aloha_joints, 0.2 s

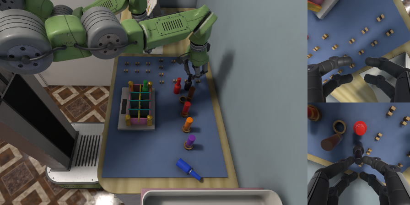R joints -25 58 11 19 29 -96 -64, 672 83 984, 12 6 -99, -47 88 0, 14, tips 18 -15 147, 18 14 147, -18 9 147, -18 -10 147. L joints 3 -26 64 80 125 143 81, 463 216 999, 14 0 -99, -76 64 -11, 21, tips 18 18 130, 18 -19 131, -18 -19 131, -18 19 131. Torso joints 809. Base. Camera 480 -461 1570, 2 55 -83, 100 -1 2
[0.051, -0.454, 1.125, 1.398, 2.174, 2.489, 1.418, 0.17, 0.018, 0.018, 0.130, 0.018, -0.019, 0.131, -0.018, -0.019, 0.131, -0.018, 0.019, 0.131, -0.441, 1.019, 0.184, 0.336, 0.512, -1.674, -1.118, 0.11, 0.018, -0.015, 0.147, 0.018, 0.014, 0.147, -0.018, 0.009, 0.147, -0.018, -0.010, 0.147, 0.809, 0.000, 0.000, 0.000]

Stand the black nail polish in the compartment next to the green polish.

[0.051, -0.454, 1.125, 1.398, 2.174, 2.489, 1.418, 0.17, 0.018, 0.018, 0.130, 0.018, -0.020, 0.131, -0.018, -0.018, 0.131, -0.018, 0.019, 0.131, -0.441, 1.015, 0.189, 0.338, 0.513, -1.676, -1.117, 0.09, 0.018, -0.015, 0.146, 0.018, 0.013, 0.146, -0.018, 0.005, 0.147, -0.018, -0.006, 0.147, 0.809, 0.000, 0.000, 0.000]
